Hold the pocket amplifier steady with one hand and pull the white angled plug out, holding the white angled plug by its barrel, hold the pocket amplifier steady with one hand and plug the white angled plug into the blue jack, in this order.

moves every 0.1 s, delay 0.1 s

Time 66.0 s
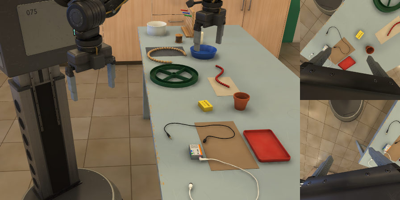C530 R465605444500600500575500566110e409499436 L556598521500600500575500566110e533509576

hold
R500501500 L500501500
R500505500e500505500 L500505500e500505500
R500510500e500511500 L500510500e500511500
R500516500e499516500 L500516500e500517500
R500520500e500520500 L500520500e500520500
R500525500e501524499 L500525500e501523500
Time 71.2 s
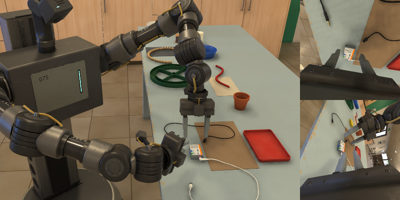C530 R533650442550532580531407518021e428619414 L544662469500597475600500503059e538576547

R510519510 L499503500499500500500
R503511506
hold
hold
hold
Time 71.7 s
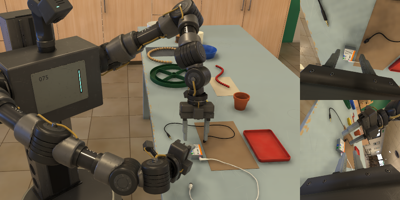C530 R537656445551526582527405514021e435632422 L544664468500597474600500503059e538577547

R500500500 L500500500500500499497
L500504498500499499500e503506498
L499509497e505510496
L500516495500499500495e506514494
L500518495500499500492e506514493
L500517495e505513493
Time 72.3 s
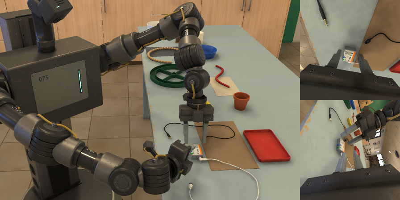C530 R537656445552526582527405513021e436632422 L544667467501597474600500504051e540581545

L500512497e504510495
L500507498
hold
hold
L499500500500500500460
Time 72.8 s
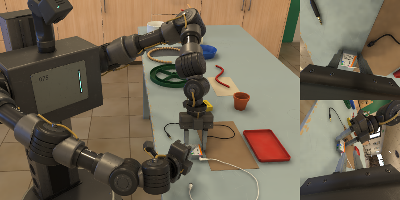C530 R537656445552526582527405513021e435632422 L544672466502597474600500505048e541585543

L499500500500500500460
L500500500500500500460
L500500500500500500460
hold
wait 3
L500495500499502501500
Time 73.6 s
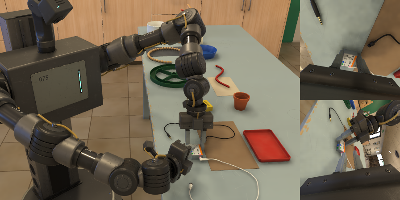C530 R537656445552526582527405513021e435632422 L544672466501597474600500505039e541585543

L499490501498503502500
L499487501496507504500
L498489502494511507500
L498490502492515510500
L498490502492517512500
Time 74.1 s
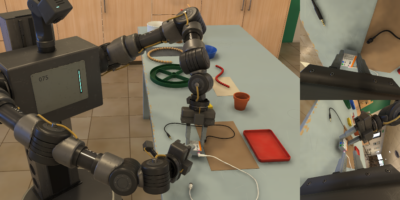C530 R537656445552526582527405513021e436632422 L543668466492595469600507493039e543585548

L498490502492516511500
L498491502493513509500
L498493502494510507500
L499494501496507505500
L499497501498504503500
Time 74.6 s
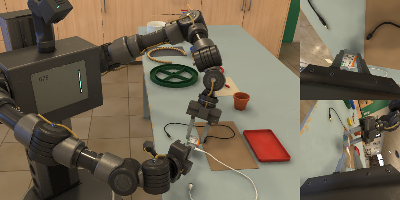C530 R537656445552526582527405513021e435632422 L542664467469588463593520469039e546589555

hold
hold
hold
R503503505
R506506510500500499497
R510510517
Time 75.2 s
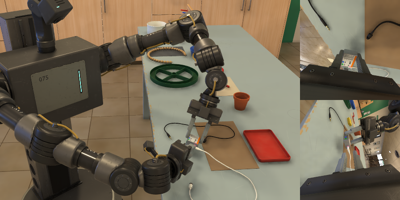C530 R537657446552526582527405513021e436632422 L542663467467587463592521467039e546589555

R512510519500500499496
R511508518
R508505514
R505502508
hold
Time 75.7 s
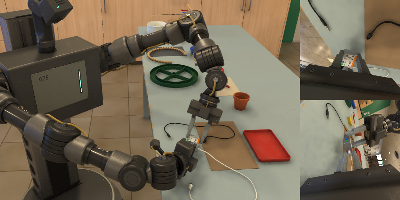C530 R542661454552525582526404513016e440636429 L542664468467587463592521467039e546589555

hold
R499500500500500500484
hold
hold
hold
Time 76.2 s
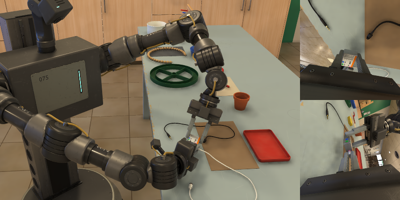C530 R542661454552526582526404513007e441637430 L542664467467587463592521467039e546589555

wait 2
R499499497
R499498495
R498498493
R497498492
R497498490
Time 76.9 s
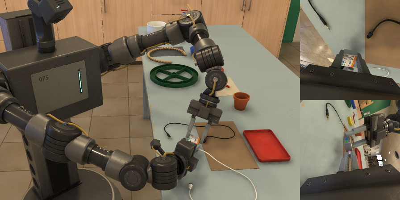C530 R542660453551525582526404513007e441637430 L542663467467586462592521467039e546589555

R497498490
R497498491
R498498494
hold
hold
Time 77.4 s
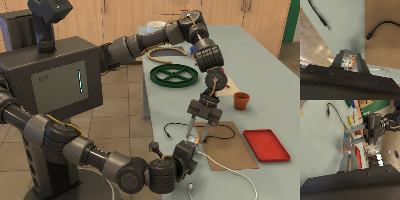C530 R541659449552526582526404513007e440637429 L542664467467587463592521467039e546589555

hold
R499499500498503500500 L500499500500499500500
R495498501498506499500 L500500500500498500500
R490497500497510498500 L499499500500497500500
R486497501497513498500 L498499500501497501500
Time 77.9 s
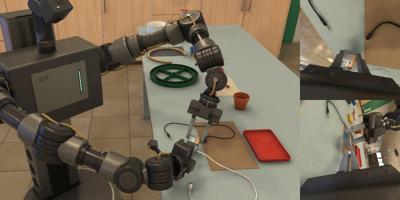C530 R540659449556527578526404514007e437633424 L542664468467587462593521469039e546589556

R485496501496517498500 L499499500501496501500
R484497503496518497500 L499499500501495501500
R485497503495519497500 L499499500501495500500
R487498504495519498500e484461495 L499499500501495500500
R489498504494519498500 L499500500501495501500
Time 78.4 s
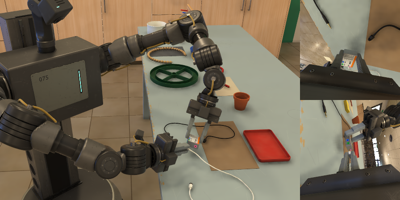C530 R534658451577528557526404513007e424611411 L542663467469587462594522476039e546590556

R490498505494519498500 L499500501501495501500
R492498506494519498500 L500500501502495501500
R493498506495520497500 L499499500502495501500
R494499507495520497500 L499499500501495501500
R494500507495520497500 L499499500501495500500
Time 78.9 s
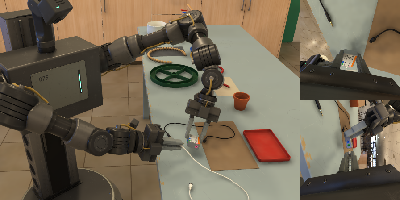C530 R529657453592529526526404513007e420598412 L541663467471588461596525485039e546590557

R495500508494519498500 L499499501501495500500
R496500508494519498500 L499499500501495501500
R497500509495520497500 L499499500501495501500
R498501510495520497500 L500500500502495501500
R499501511495518497500 L499500500501496500500
